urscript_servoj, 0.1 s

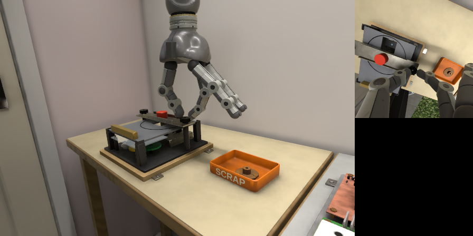R joints -27 24 -51 105 3 73 31, 548 -117 921, 1 4 -100, 9 -100 -4, 12, tips 0 -19 176, 30 122 159, 0 17 178, -30 124 157. Torso joints 625. Camera 138 -383 1028, 79 56 -25, 57 -82 -7
servoj([-0.4715, 0.4103, -0.8962, 1.8412, 0.0590, 1.2702, 0.5395])
rq_move(234)
set_thumb([0.000, -0.019, 0.176])
set_index([0.030, 0.122, 0.159])
set_middle([0.000, 0.017, 0.178])
set_ring([-0.030, 0.124, 0.157])
set_torso([0.625])

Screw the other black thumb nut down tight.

servoj([-0.3784, 0.3764, -0.7736, 1.8363, 0.0043, 1.2523, 0.1433])
set_index([0.030, 0.125, 0.156])
